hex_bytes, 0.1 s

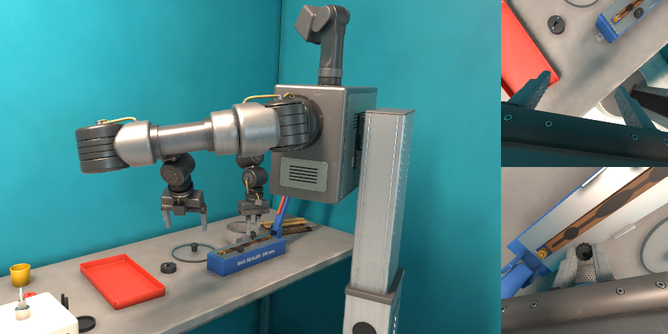R 29 562 1564, 0 100 0, -92 0 -39, 23. L -171 426 1224, 5 90 43, 99 0 -13, 97. Base. Camera 656, 1 20 98, 100 -4 0

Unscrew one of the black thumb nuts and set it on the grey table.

8067FE788800801829FFF8008008008008008001E4800800800
